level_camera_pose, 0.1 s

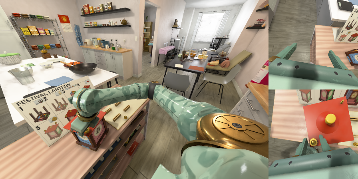R -228 381 251, -39 92 11, 26 0 96, 40. L -539 279 -74, -47 74 48, 71 -1 71, 110. Base. Head -45 33. Camera 572, 0 54 84, 100 0 0
R443595313461592511526500596040 L365570231453574548571499571110 B500500500 E500500

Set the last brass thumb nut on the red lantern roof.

R443594313
